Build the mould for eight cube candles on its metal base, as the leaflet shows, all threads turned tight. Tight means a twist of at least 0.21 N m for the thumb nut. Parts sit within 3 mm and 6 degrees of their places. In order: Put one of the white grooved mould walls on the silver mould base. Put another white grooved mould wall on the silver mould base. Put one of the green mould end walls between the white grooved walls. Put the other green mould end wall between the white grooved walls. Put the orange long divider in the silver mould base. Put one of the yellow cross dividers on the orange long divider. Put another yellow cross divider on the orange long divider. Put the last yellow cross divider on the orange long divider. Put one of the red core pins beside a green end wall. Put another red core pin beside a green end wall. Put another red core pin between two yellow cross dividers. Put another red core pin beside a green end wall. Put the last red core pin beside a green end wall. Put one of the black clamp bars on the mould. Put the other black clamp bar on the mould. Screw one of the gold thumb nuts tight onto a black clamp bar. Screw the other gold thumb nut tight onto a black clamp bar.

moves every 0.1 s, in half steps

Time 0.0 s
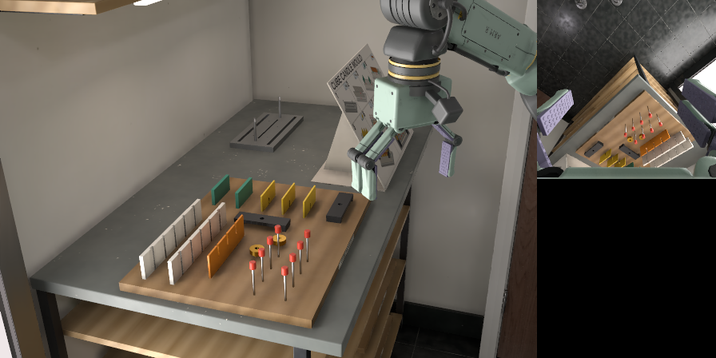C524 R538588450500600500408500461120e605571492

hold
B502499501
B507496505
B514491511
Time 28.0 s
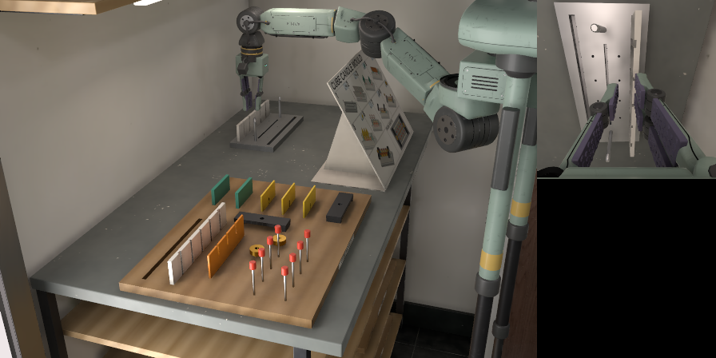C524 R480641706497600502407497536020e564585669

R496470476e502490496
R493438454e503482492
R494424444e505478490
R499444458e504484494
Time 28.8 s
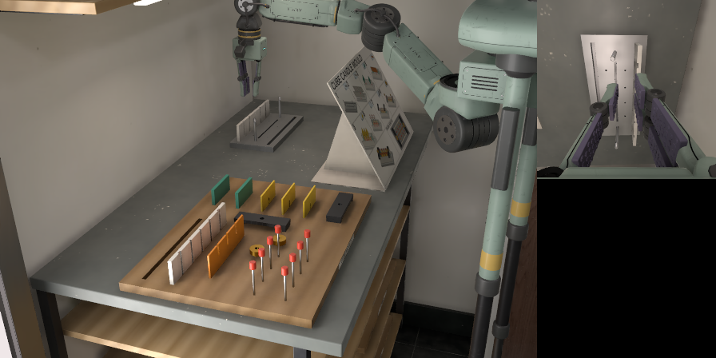C524 R479627695497600502407497536020e566580667

hold
hold
R500500498
R493500488
R478498472
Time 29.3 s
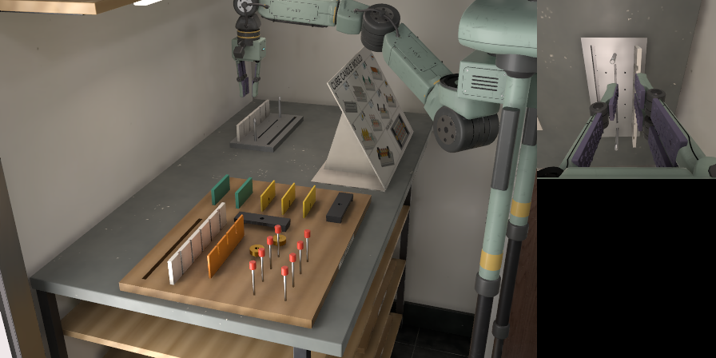C524 R478627694497600502407497536020e565580667

R460498447
R446500422
R436500397
R430500375498500500500
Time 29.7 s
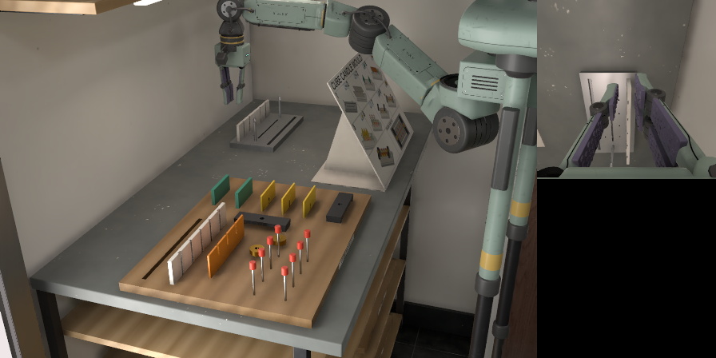C524 R466626675498600502407497536020e557580662

R424498351
R427498335498498498500
R436498316
R445498306
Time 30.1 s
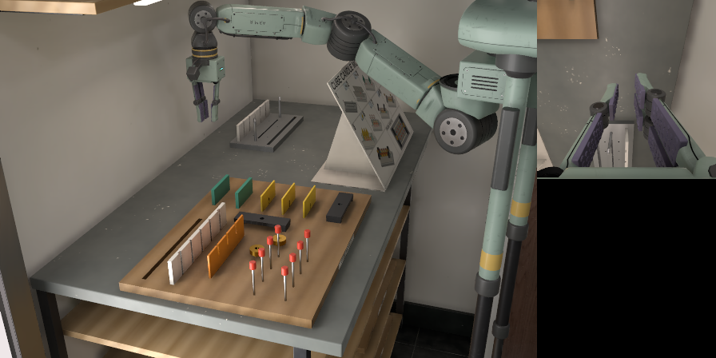C524 R452626637499600501406499535020e543581648

R458498297
R472498294498500500500
R487498300
R501498305
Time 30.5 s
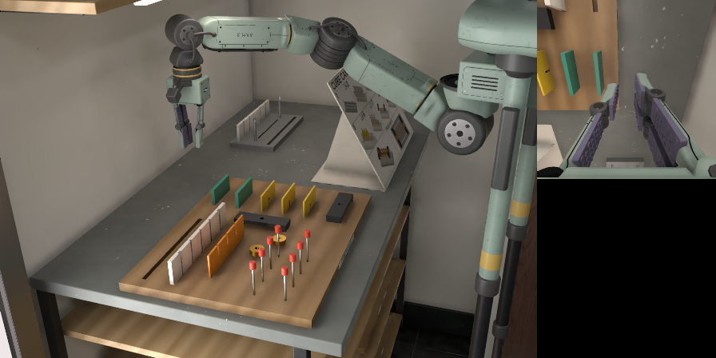C524 R447626593499600501406499535020e531580629

R513498323
R522498336498500498500
R527498358
R527498384
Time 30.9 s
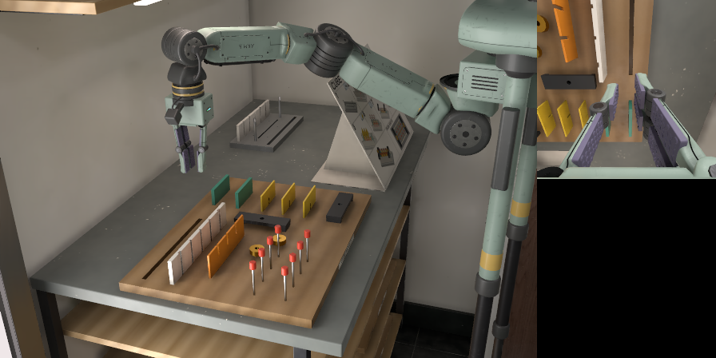C524 R453625559500600500406500535020e526580611

R525498408
R519500436
R511500465
R505500486
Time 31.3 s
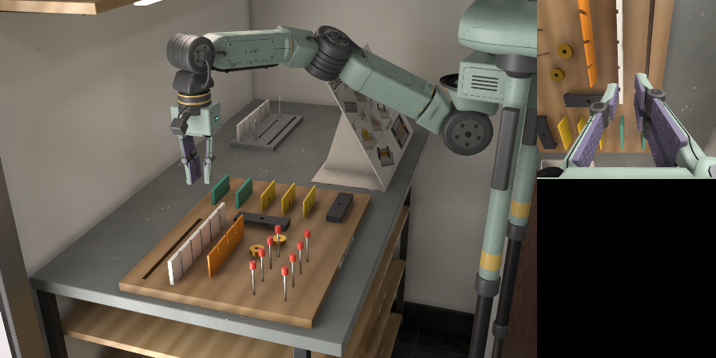C524 R457625547500600500406500535020e525580604

hold
hold
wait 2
R498502498
R497518486e497502488
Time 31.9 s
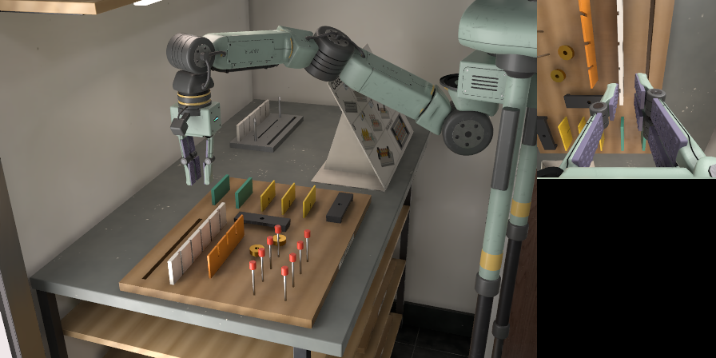C524 R457625547500600500406500535020e525580604

R496546468e494502472
R492568452500498498500e493510458
R492576446500498500500e491514455
R493566456e493510460
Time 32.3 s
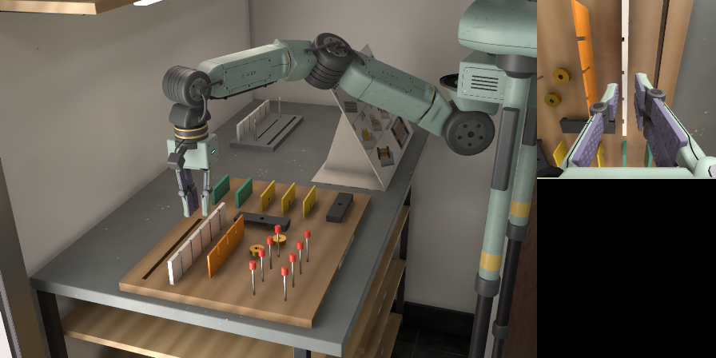C524 R455638538501600500406501534020e524583596

R496540474500502502500e498504476
R497516490e499500490
hold
hold
hold
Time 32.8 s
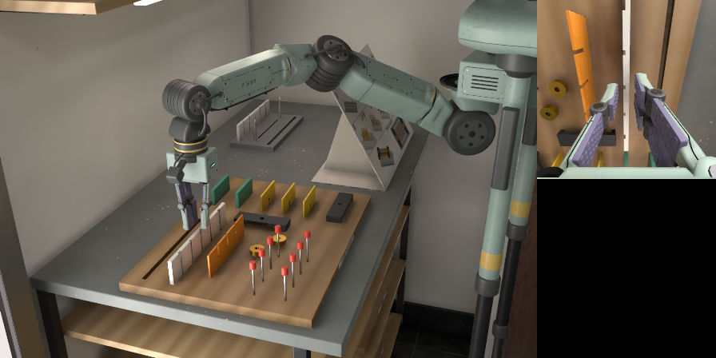C524 R455644534500600500406500535020e524583592

R500510500
R500540500
R500570500
R500562500e487528515
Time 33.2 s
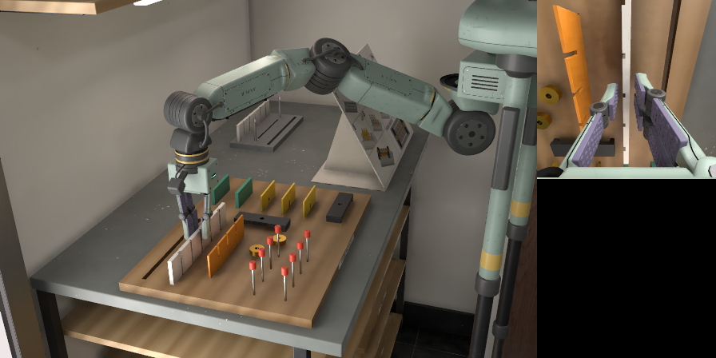C524 R455652534500600500406500535020e523586594

R500530500
hold
hold
hold
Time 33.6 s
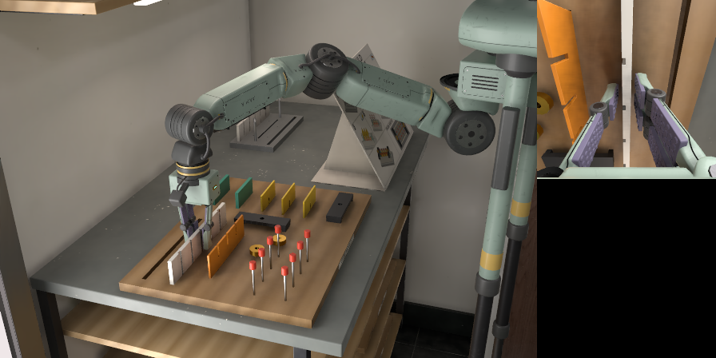C524 R455656534500600500406500535020e521588595

R500500502500498500480
hold
R500500500500500500500
hold
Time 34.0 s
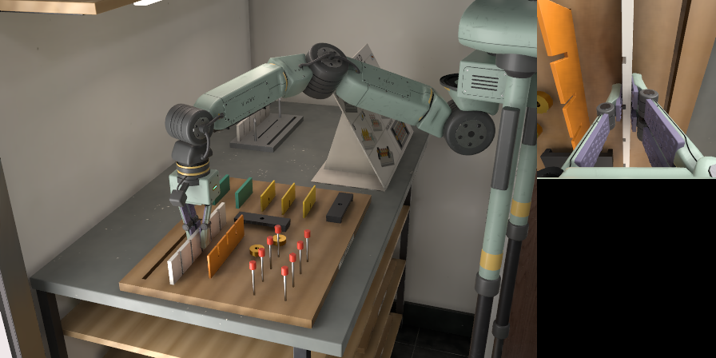C524 R455656534500600500406500534008e521588595

hold
hold
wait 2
R500496500
R500462498
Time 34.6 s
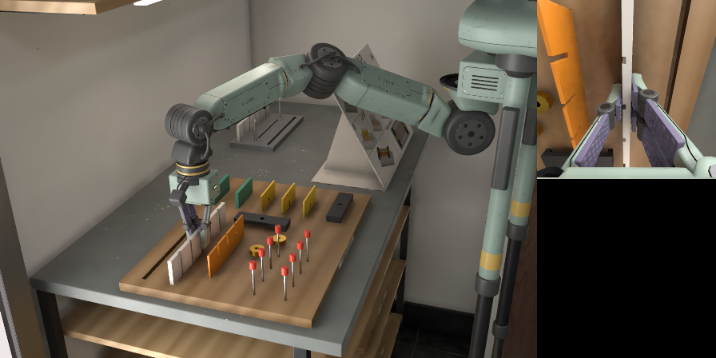C524 R455656534500600500406500534008e521588595

R504402498
R512358499
R518368501
R514420499
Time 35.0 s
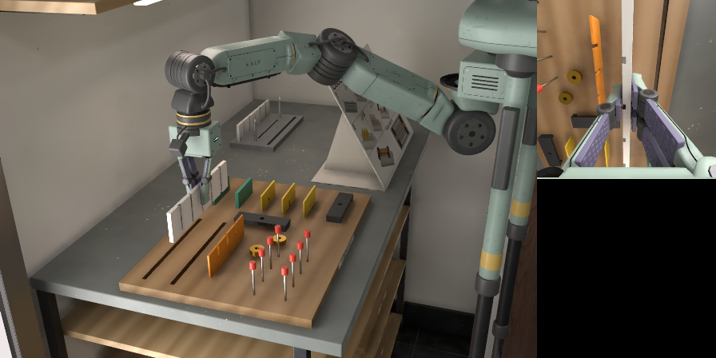C524 R457629534499600500406500535008e526580593

R506476500
hold
hold
hold
R498500502
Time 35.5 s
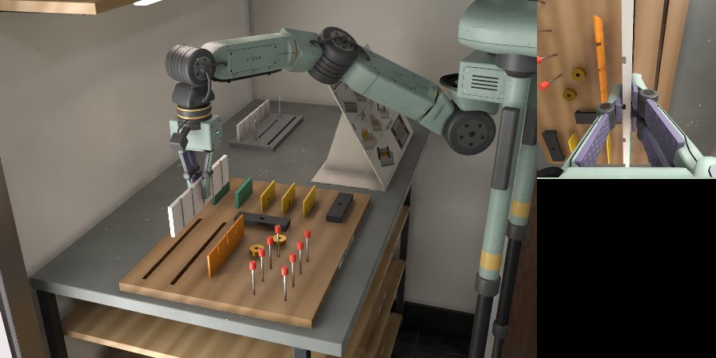C524 R458628534500600500406500534008e526579592

R497500510500504500500
R494500523500512500500
R489500539500518500500e498504526
R484502555500526500500e495506535
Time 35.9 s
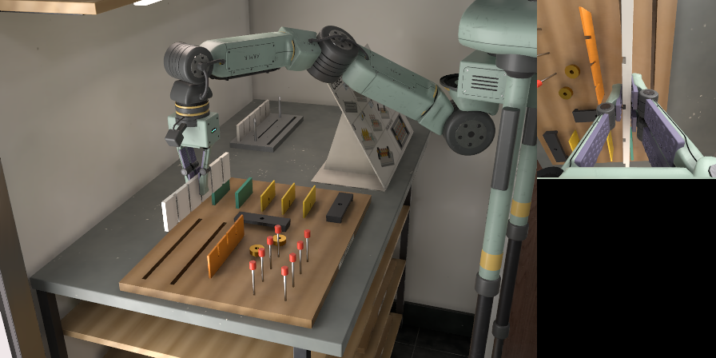C524 R456628539500600500409500541008e526579595

R480504574500534498500e499502544
R481502590500542498500e502500552
R482502604502548500500e507500562
R483504618502554500500e509500569
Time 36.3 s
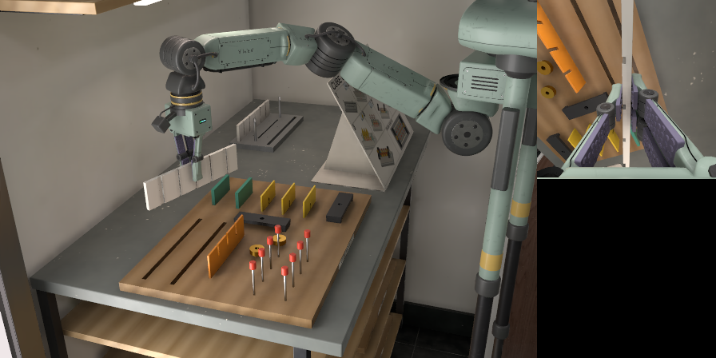C524 R452629558501600500426500567008e526579607

R486502629502560498500e514500573
R491502643502566498500e520500579
R500504652502570500500e527500588
R508504658502574500500e535500590
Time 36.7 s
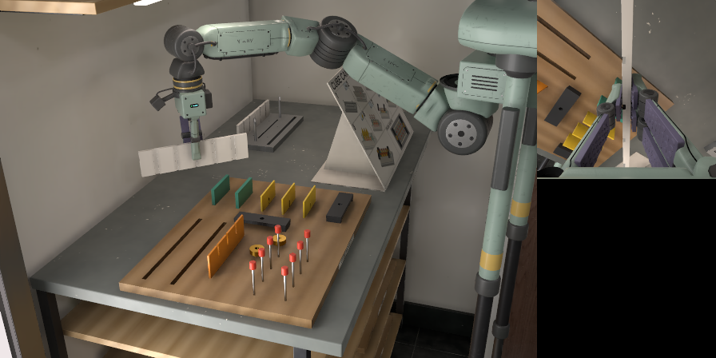C524 R449630592501600501473500596008e530579625

R516502663502576498500e541502587
R527500666502580498500e549502587
R539500664502580500500e557500586
R551500665502582500500e565500585
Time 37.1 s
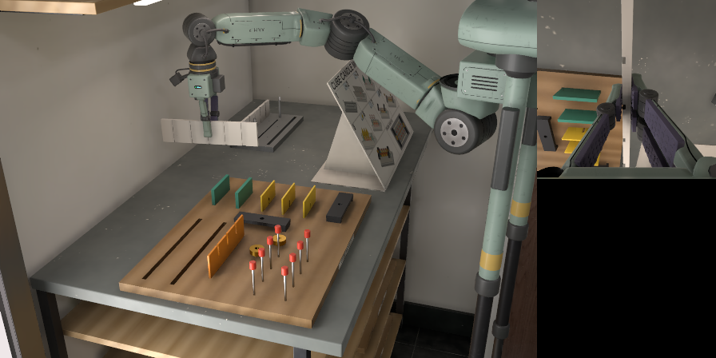C524 R456630629502600500533499594008e541579644

R558500658502580500500e570500577
R568502653504580500500e574500571
R575500645504580500500e577500564
R581498638502578500500e579500558
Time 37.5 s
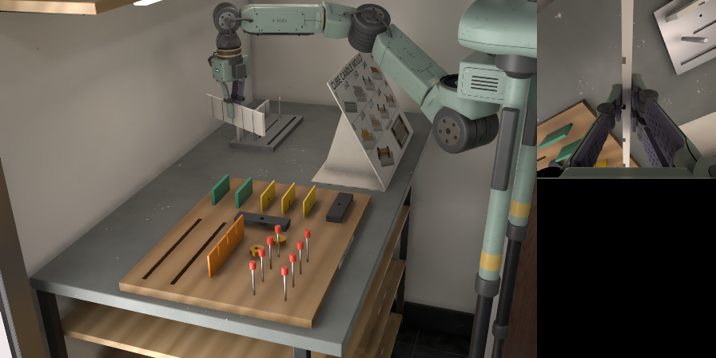C524 R470630662502600501581498558008e557579661

R584498626502574500500e578500550
R587498616502570500500e577500542
R584498600502566500500e575500534
R583498590502560500500e570498527
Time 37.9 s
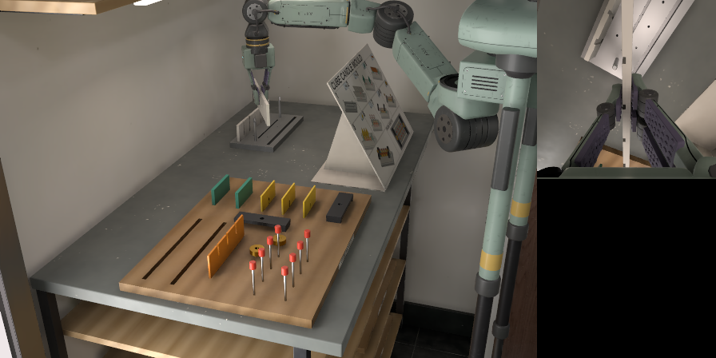C524 R488630686502600501599498510008e574579671

R578498578502554500500e566498521
R569496563502546500500e555500516
R560498552502540500500e547500512
R553498544502534500500e541500509
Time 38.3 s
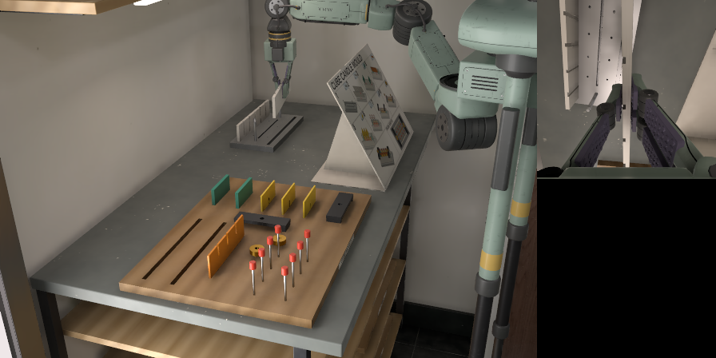C524 R502630699502600502598499479008e587579675

R542498531502526500500e531498506
R530498522500520500500e522500504
R517498513500512500500
hold
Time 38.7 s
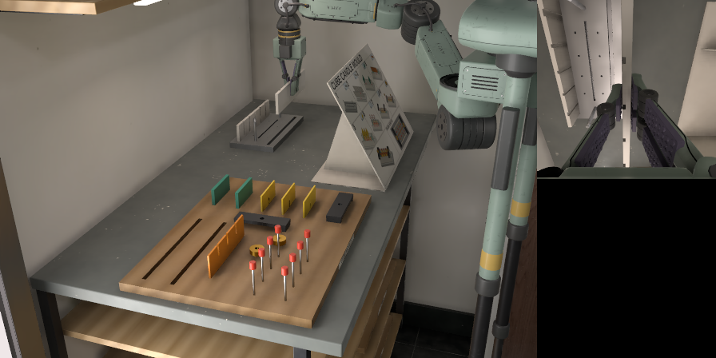C524 R508629704502600502593499464008e593579676

hold
hold
R498506502
R487536509
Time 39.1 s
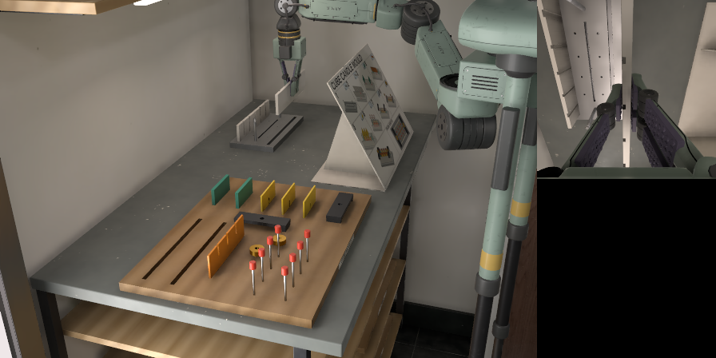C524 R508631705502600502593499464008e593579676

R471580518
R464608523
R471594516
R484552505
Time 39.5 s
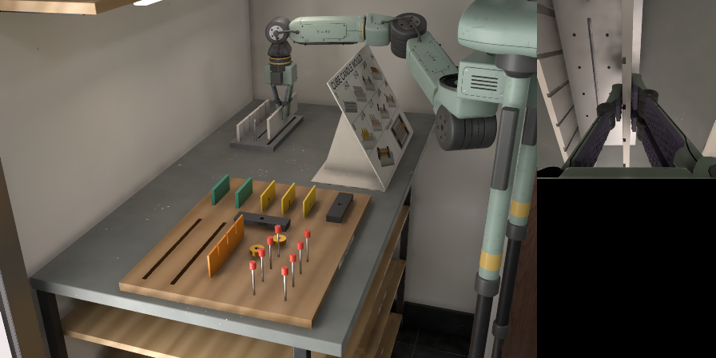C524 R502650709502600502593498464008e587589680

hold
hold
hold
hold
Re495484492
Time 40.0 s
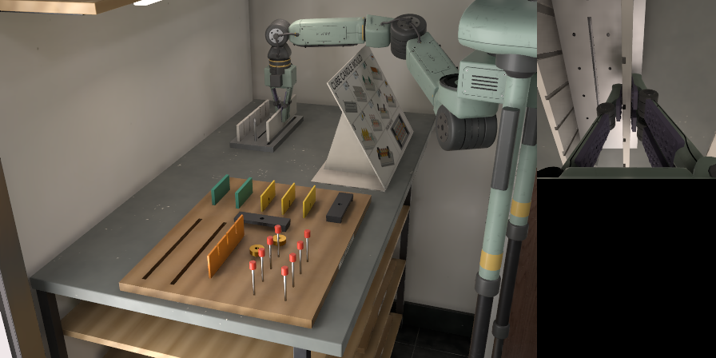C524 R501651708502600502593499464008e587589680

Re491466483
Re488458479
Re486456475
Re484458475
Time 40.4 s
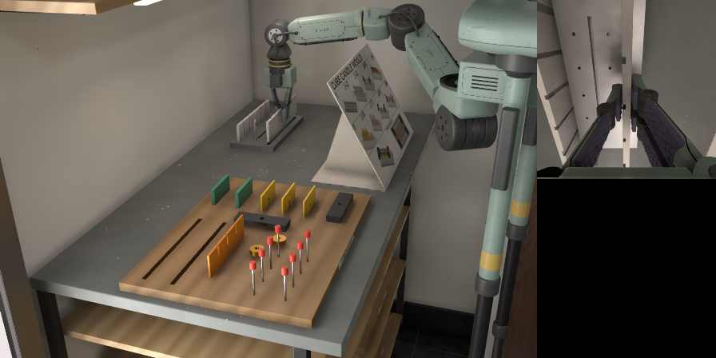C524 R501651708502600502593499464008e585581676

Re489472481
hold
hold
hold
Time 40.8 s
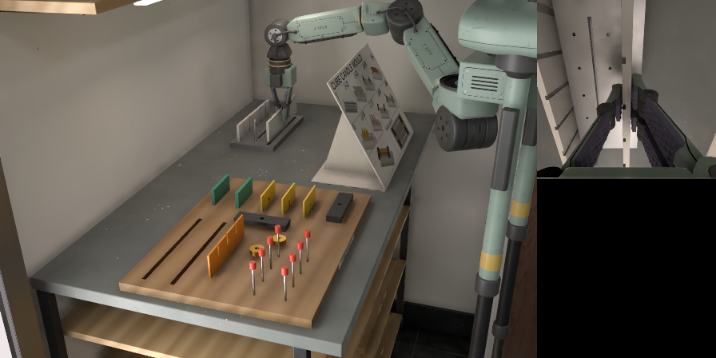C524 R501651708502600502593499464008e583578673

R500500500
R500508498
R500516494e507522515
R500518494e510530521
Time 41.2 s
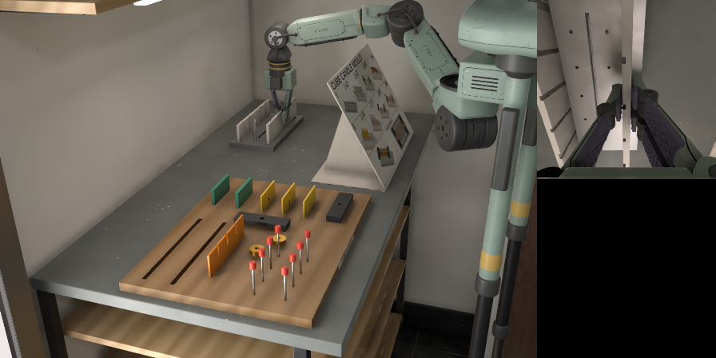C524 R501653707502600502593499464008e584580674

Re507520514
hold
hold
R500500500
hold
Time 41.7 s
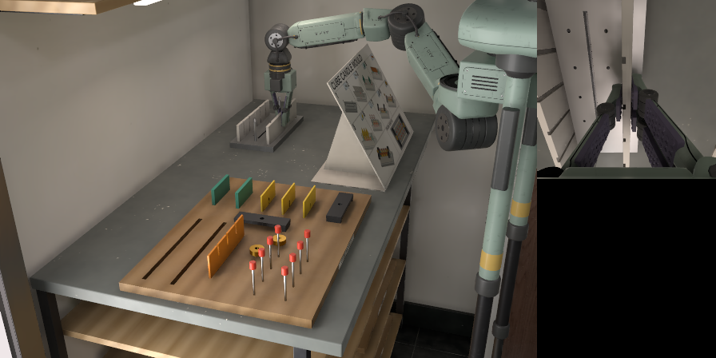C524 R501654708502600502593499464008e585582676

R500506500
R500512502496500500500
R500514502
R500508502
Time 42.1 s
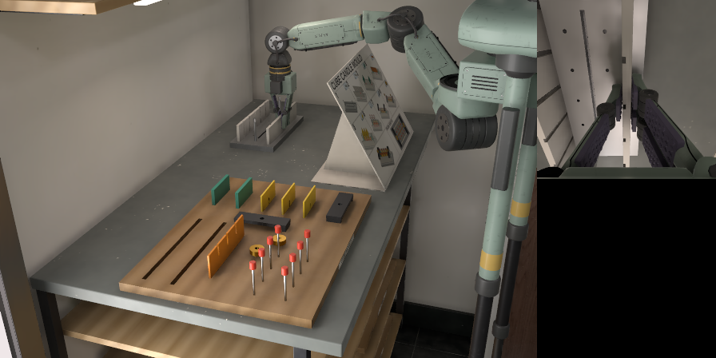C524 R501656708502600500593498464008e585584677

hold
R500502500500500500500
hold
R500502500500500500512
hold
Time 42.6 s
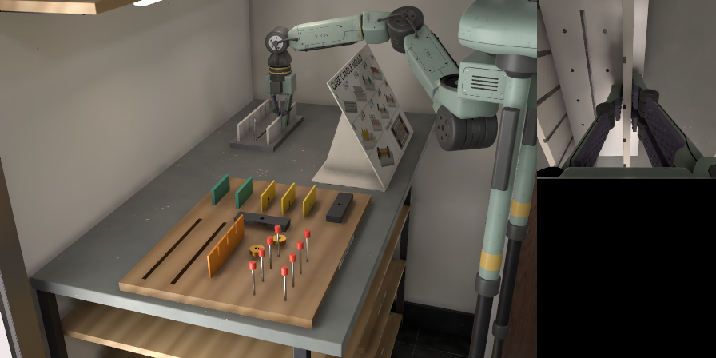C524 R501656708501600500593499464009e585584677

hold
hold
hold
hold
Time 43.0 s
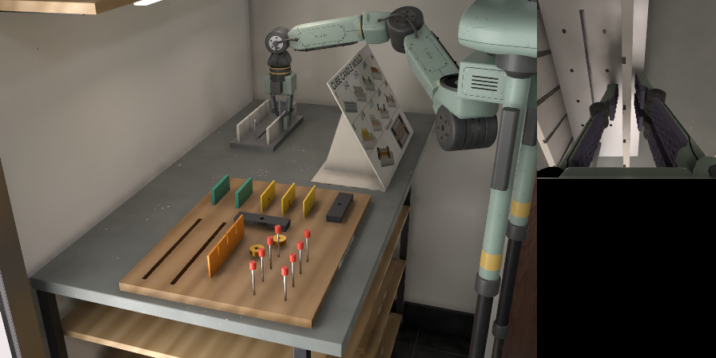C524 R501656708502600500593499464020e585584677

hold
hold
hold
R500482500e504506504
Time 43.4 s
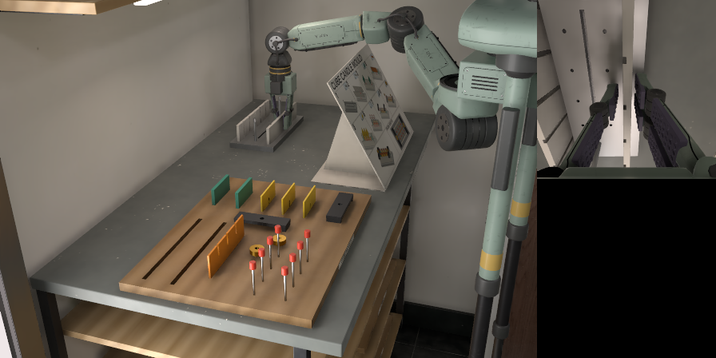C524 R501656708502600500593499464020e585584677

R500464500e509510507
R500450500e507512508
R500446500e505514508
R500458500e500510504
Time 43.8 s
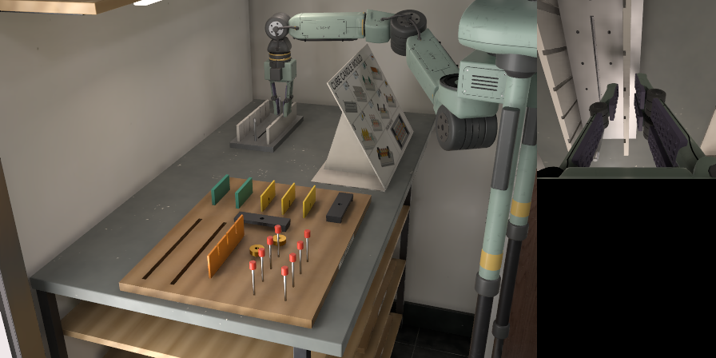C524 R501646708501600500593499464020e586587679

R500472500e498506502
R500486500
hold
hold
B500500501
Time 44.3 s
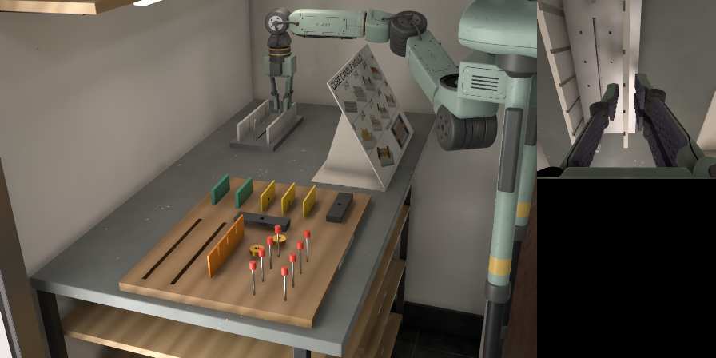C524 R501643708501600500593499464020e586587679

B495503508
B487509522
B478515538
B470520552
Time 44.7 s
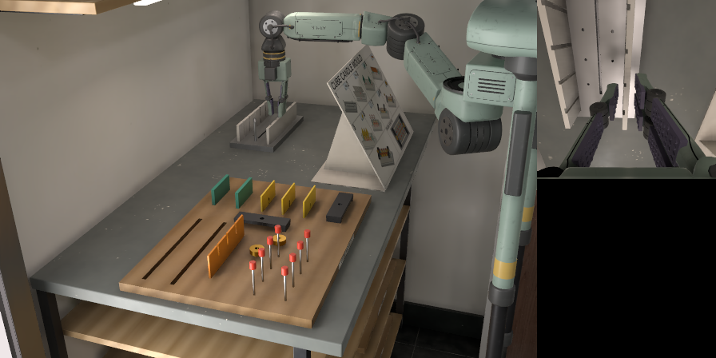C524 R497643698501600500595498468020e582587669

B464523561
B461525566
B461525566
B462524564
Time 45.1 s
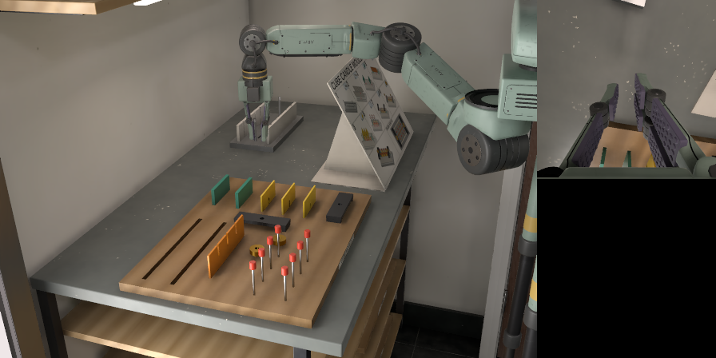C524 R484643650502600500599499486020e572587636

B467521557
B474517545
B482511531
B492505515
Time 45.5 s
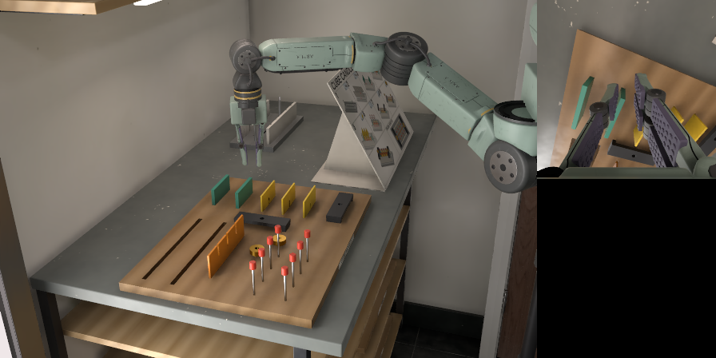C524 R481642605501600501600499503020e570587612

hold
hold
hold
hold
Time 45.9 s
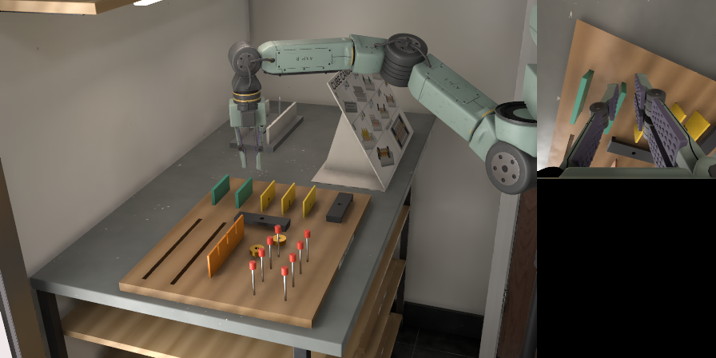C524 R480643605501600501600498503020e569587611

hold
hold
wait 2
E488500
E463500
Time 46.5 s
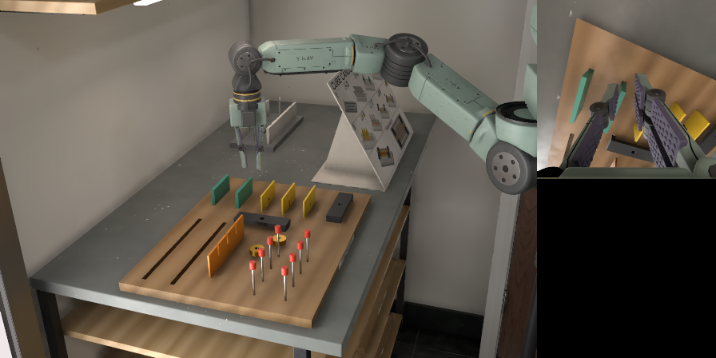C524 R480643604501600501600499504020e569587611

E435500
E419500
E426500
E452500
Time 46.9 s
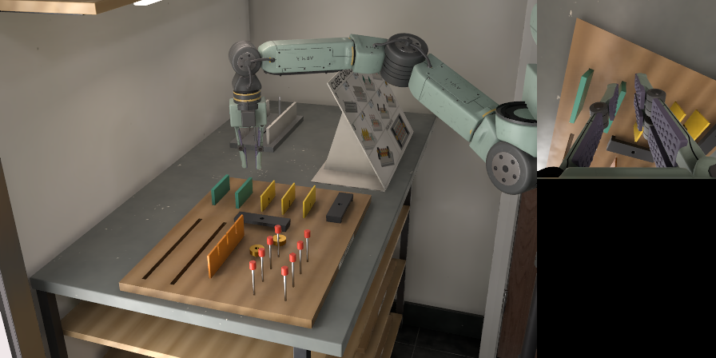C524 R480643604501600501600499504020e569587611

hold
hold
hold
hold
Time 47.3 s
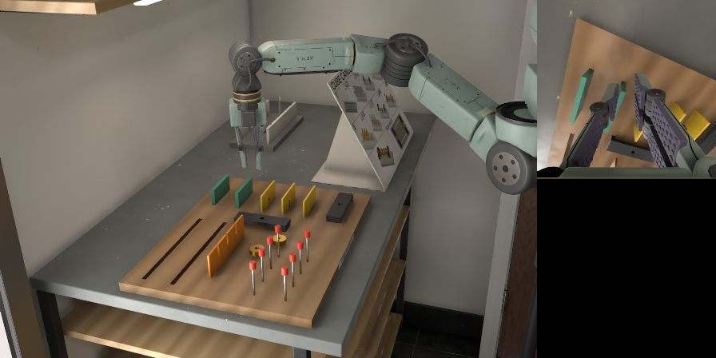C524 R480643604501600501600499504020e569587611

hold
hold
R480504495500514500503e480516493
R457508489500528502503e457530485
R437514482500540502500e440530468
